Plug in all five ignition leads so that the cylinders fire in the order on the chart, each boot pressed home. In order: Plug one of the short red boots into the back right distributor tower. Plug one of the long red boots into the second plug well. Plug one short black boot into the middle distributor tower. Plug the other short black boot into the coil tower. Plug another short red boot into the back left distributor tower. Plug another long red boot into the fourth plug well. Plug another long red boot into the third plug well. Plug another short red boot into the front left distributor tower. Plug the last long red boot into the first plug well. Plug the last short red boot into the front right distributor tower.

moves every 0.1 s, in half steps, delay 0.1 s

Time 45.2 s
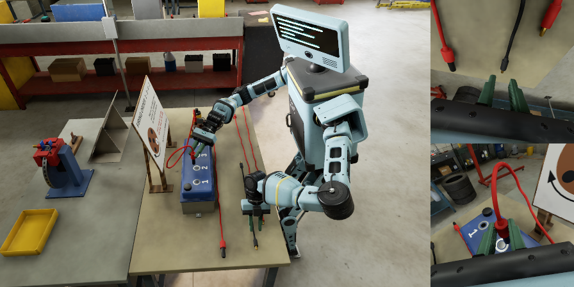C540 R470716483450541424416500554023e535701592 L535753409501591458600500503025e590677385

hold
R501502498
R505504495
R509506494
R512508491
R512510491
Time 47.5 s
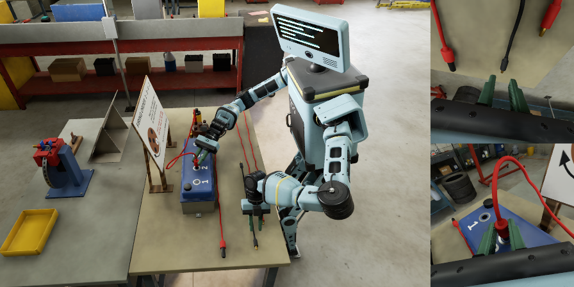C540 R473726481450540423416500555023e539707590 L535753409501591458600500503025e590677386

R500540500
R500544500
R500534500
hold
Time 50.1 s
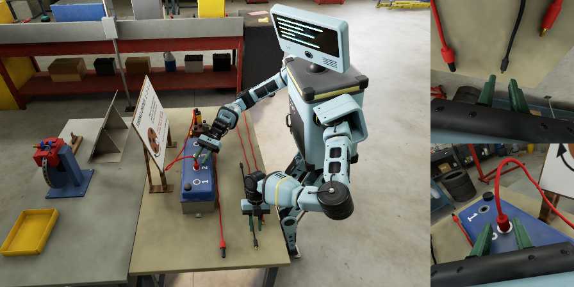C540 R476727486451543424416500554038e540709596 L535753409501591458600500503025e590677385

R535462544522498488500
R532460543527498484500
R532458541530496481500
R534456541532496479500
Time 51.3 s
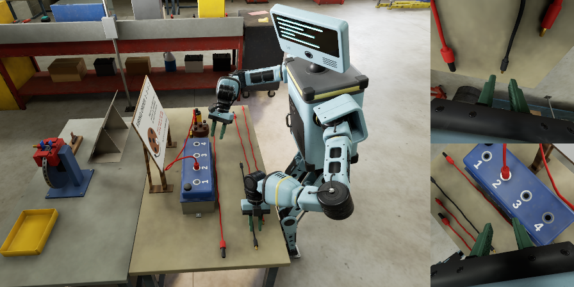C540 R499712510481592465411499546038e529681602 L535753409501591458600500503025e590677385

R538558508533486491500
R538558508531482492500
R538558508531482492500
R538558508531482492500
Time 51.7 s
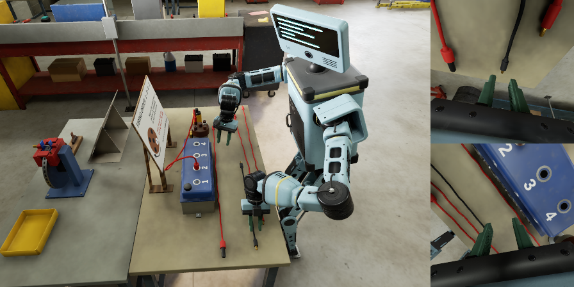C540 R507724512490599486407496535038e528681595 L535753409501591458600500503025e590677385

R537556507531482494500
R538556508529480494500
R539556508529480492500
R542552509531482492500
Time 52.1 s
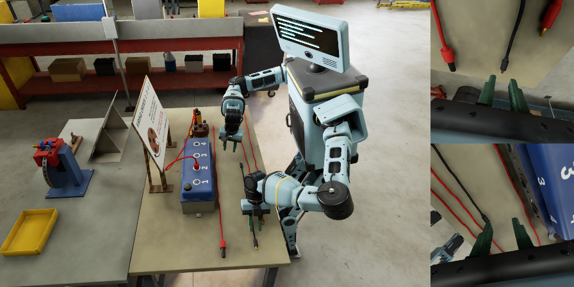C540 R516736514496600508402494520038e529684586 L535753409501591458600500503025e590677385

R544548509531482494500e504494453
R546544510529482494500e501478452
R544534509525484493500e504478455
R539528508521486494500e508494461
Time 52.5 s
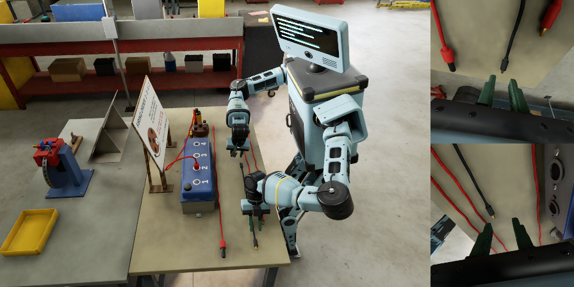C540 R526747516498595530400497505038e530683576 L535753409501591458600500503025e590677385

R529520507515490496500
R519514503510494497500
hold
R502502499502500499500
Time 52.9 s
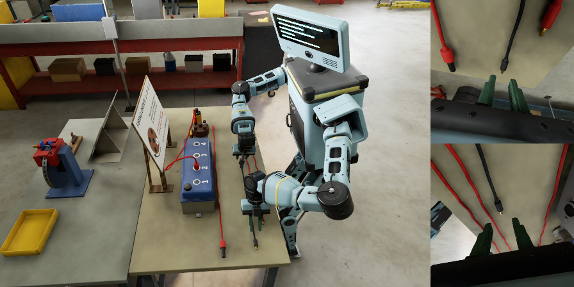C540 R532752517498591542400500497038e531683569 L535753409501591458600500503025e590677386

hold
hold
R501508502500500500489 L501508498500500500509
R502520506 L502518493
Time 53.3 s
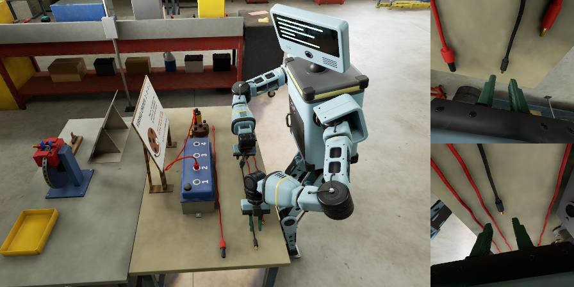C540 R533752517499590543400500496038e531683569 L535753409501591458600500503025e590677386

R503534510 L501532489500498500500
R501546510498498501500 L501542487
R501554512 L503550487500498500500
R501556512 L505550486e491510505
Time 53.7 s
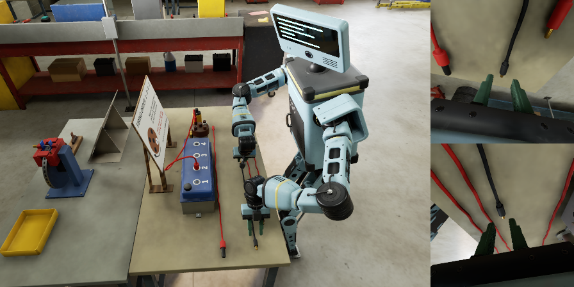C540 R533761519498591542400500496027e532688570 L535761406502591458600500504034e589680386

R501548510500498500500 L503544489
R500536508 L500532492
R499522504 L500522494
R499514504 L501514496
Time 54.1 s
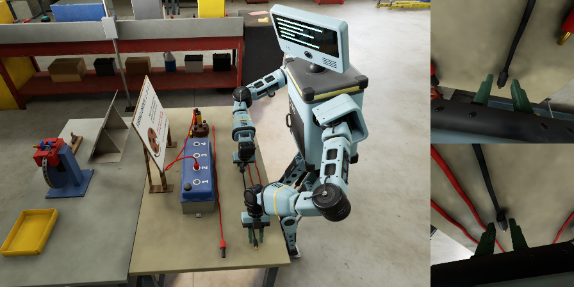C540 R533769521498591542400500495027e533692570 L536769404502591458600500505034e588681387

hold
L500502500500498500500
hold
hold
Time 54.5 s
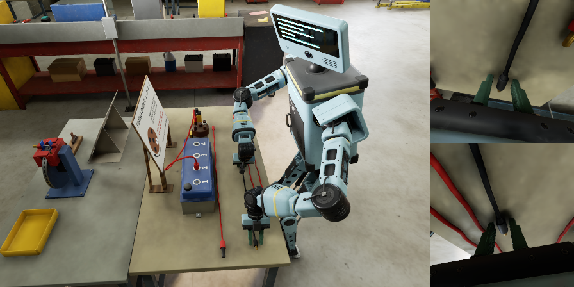C540 R533771521498591542400500495027e534693570 L536771404502591458600500505034e588682387

R500502500500500500474 L500500500500500500466
hold
hold
hold
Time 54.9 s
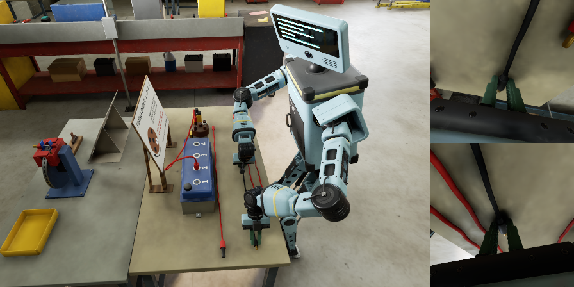C540 R533771521498591542400500495016e534693570 L536771404502591458600500505016e587682387

L498500501
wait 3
R498496501499502502500 L498494501501500502500
R498486501495502504500 L497486503505498503500
R496470501490504503500 L496472507509494504500
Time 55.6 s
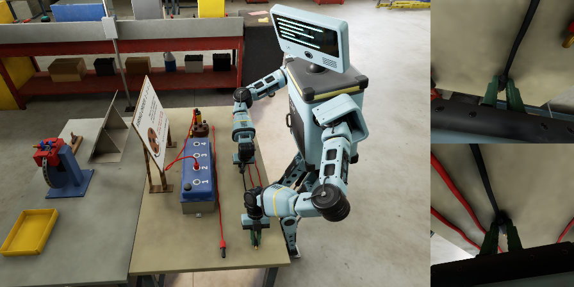C540 R533771521498591542400500496016e534693571 L536771404502591458600500505016e588682387

R494454502485508504500 L495456512514492507500
R492444502479512506500 L490446517519490509500
R488440503475514509500 L483440521525486510500
R483442507474516509500 L478442527528484511500
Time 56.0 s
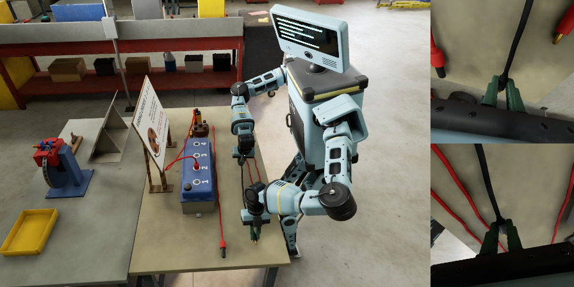C540 R532762521496595531400496501016e530687579 L534762406499595468599505511016e592677385

R477448508469516508500 L473448530530484512500
R476454511469516508500 L472456533530484512500
R476456511470516510500 L470458533530484512500
R476458511470516510500 L470458533530484512500
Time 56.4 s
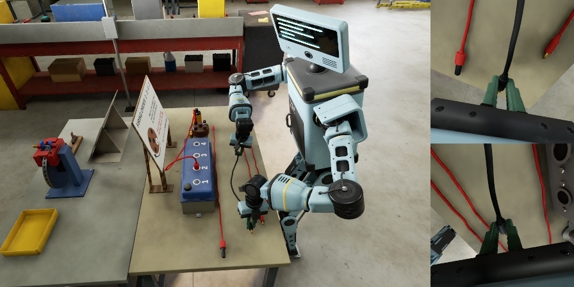C540 R527750523492599511402490515016e528682594 L529750413493599489596510525016e597672383

R476460511470516510500 L468458534531482514500
R474460509468518511500 L468458536529482515500
R474460509468518511500 L469460538528484513500
R474460511470516510500 L469458538530484512500
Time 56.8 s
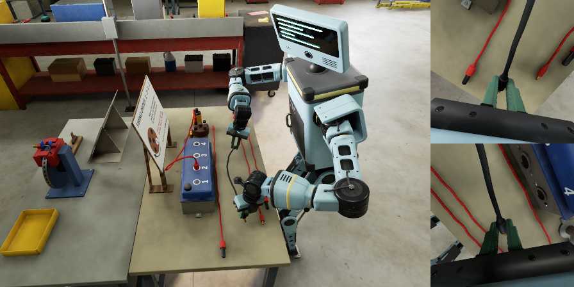C540 R521741526483598489406488531016e530680610 L522741420483598510591512540016e599670382

R472460512470516510500 L469458539530484512500
R470458510470516510500 L470458541531484514500
R469458508470516510500 L471460545531484514500
R469458508468516511500 L469460546530484512500
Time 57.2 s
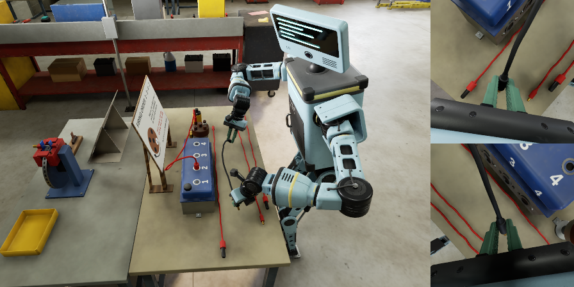C540 R515732528473591469412489545016e534680623 L515732429471591528584510553016e600669382

R470460510468516511500 L469460548530484512500
R468462513470516512500 L470460550528484513500
R471462514472516512500 L470462552526484514500
R473468522475514509500 L473468559524486512500
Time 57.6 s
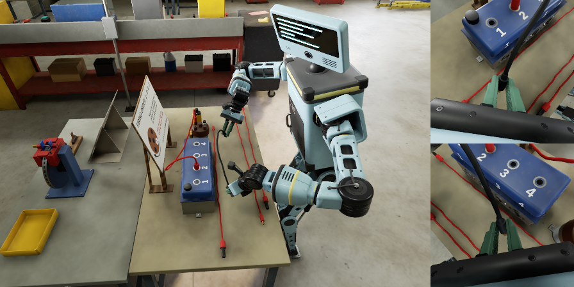C540 R507722531460578452420495559016e542683635 L508722441456578545575505566016e600669382

R475476532481512507500 L478476572519490509500e474504505
R480484543487508506500 L479484584514494507500
R486492554492506502500 L483490598507496504500
R488498561494504502500e543484551 L487498605
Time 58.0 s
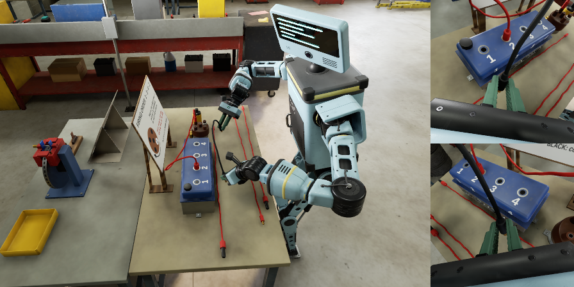C540 R502717537452570446424499566016e547683642 L503717455449569551571500571016e594670383

R488498563 L488498607502498501500
R489500565499502502500 L488498607
R489502565498504501500 L488500607502500501500
R489500565498504501500 L486500609
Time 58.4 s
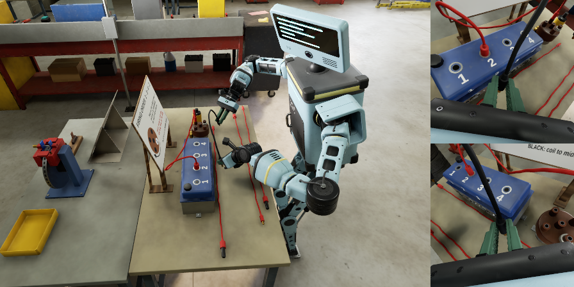C540 R500717551450568445426500567016e557680653 L500717478448568551570499572016e578677390

R486498564499504502500 L486500609501498502500e418532564
R486500564499504502500 L488500607501498502500e422528571
R489500565 L488498607e427528576
R491500565498502501500 L488500607502500501500e431528583
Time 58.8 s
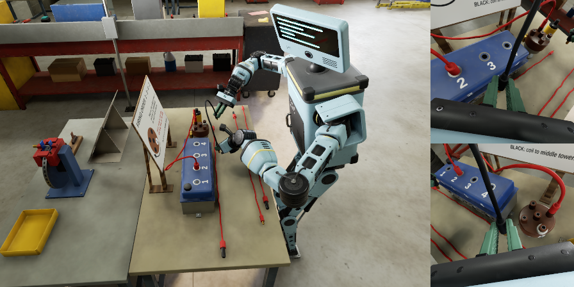C540 R497716565448566446428500569016e567677661 L497717502447567552569500572016e560684404

R489500565498504501500 L488500609e437524588
R487500566499504502500 L488500609503500503500e444520592
R487498566499504502500 L486496608e453516594
R481500567497504503500 L482498602503502503500e463514591
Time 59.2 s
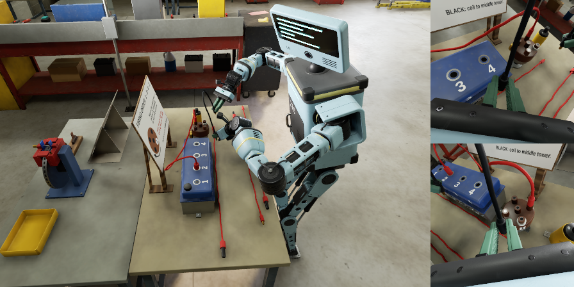C540 R494716579446565447429500571016e576673666 L494717526446565553569499572016e546689424

R472498572494504508500 L476496596506506507500e470512581
R463496578492502510500 L465498586511510509500e479510566
R452496583489502513500 L457496578514514513500
R442492584488504516500 L451492571516518514500
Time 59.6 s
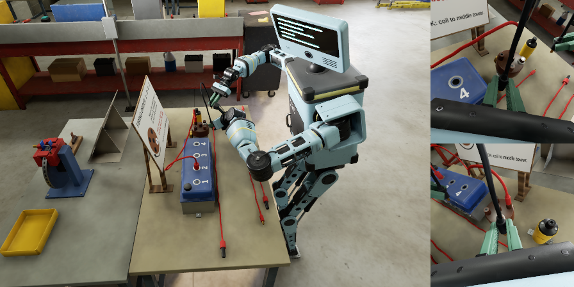C540 R489717595443561445431500572016e583671669 L489716547446561558572499569016e539692442

R442498582488504516500 L449496566516520514500
R442502570488502516500 L450502559516520514500
R446512552489502513500 L453510556514516513500
R453522532492502508500 L459520548511510509500e493494550
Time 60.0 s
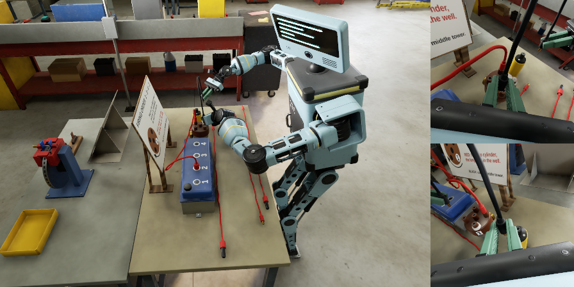C540 R476716612435548440432500573016e584674669 L478716562449548571581499558016e536693453

R463528510 L469528538506506507500e496494545
R474528495499500502500 L478528525503504503500e499500535
R483522490 L488522516
R492514492 L494514508
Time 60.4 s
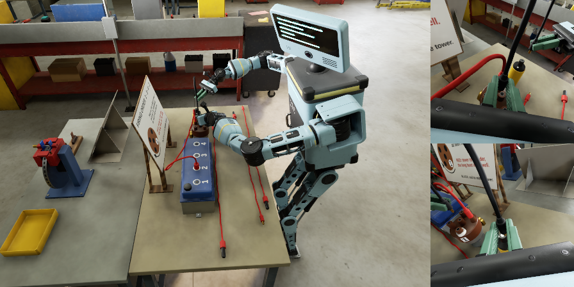C540 R468721616433542439433501574016e578680666 L471721571452542577585500553016e535692463

R497506497 L497506503
hold
L500500500
hold
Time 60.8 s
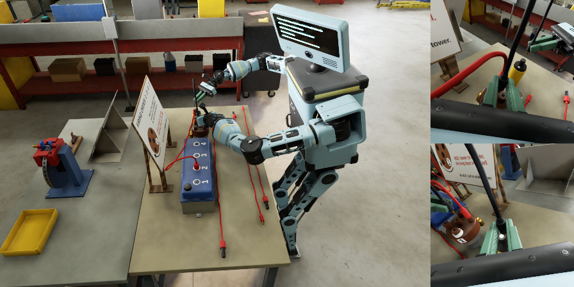C540 R466723615433542439433500574016e577682665 L470723573452542577585500553016e536692464

R499500498 L502502501
R501502496 L503504503
R502506491 L505506505
R503510487 L510510508
R503512487 L510512508
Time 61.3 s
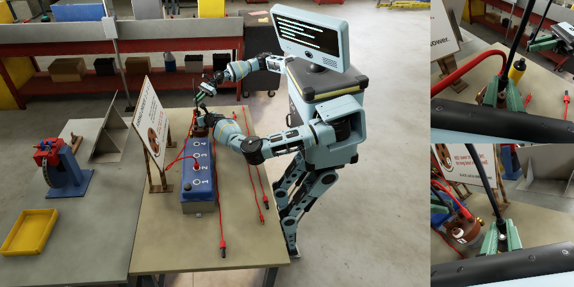C540 R467724614433542439433500574016e577682665 L471724573452542577585500553016e536693465

R502512491 L508514506
R499514496 L503514503
R500514500 L501514502
R500512500 L501514502
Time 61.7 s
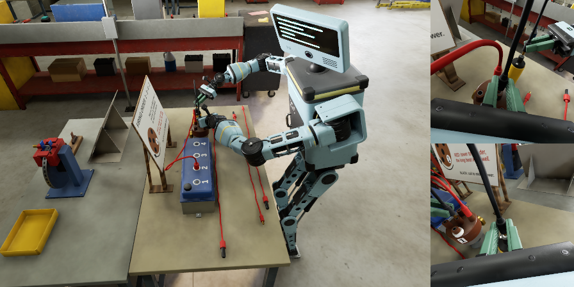C540 R467727612433542439433500574016e576683664 L472727574451542577585500553016e537696466

R500510500 L502510499
L500508500
hold
R501504502
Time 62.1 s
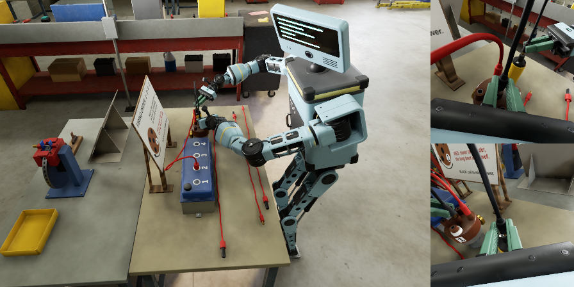C540 R467728611433541438432501574016e576685664 L472728575451541577585500553016e538697466

hold
hold
R501504502 L500508500
R501508502 L500512500
R501514502 L500516500
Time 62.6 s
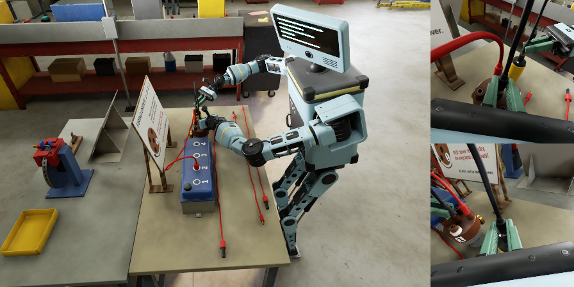C540 R467729611433542439433500574016e576685663 L472729575451541577585500553016e538697466

R501518502502500499500 L500518500
R501520502 L500520500
R501520502 L500524500
R501524502 L500526500
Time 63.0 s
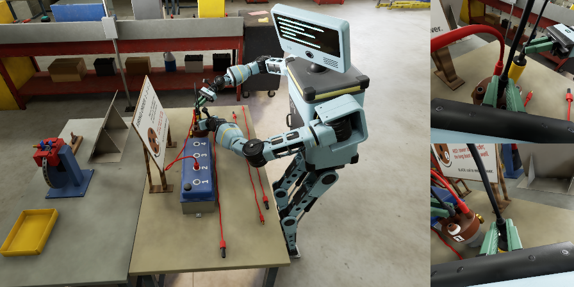C540 R467730611432541439433499574016e576686663 L473730574451540577585500553016e538698467

R501524502 L500528500
hold
hold
R501508502 L500514500
R501502502 L500506500
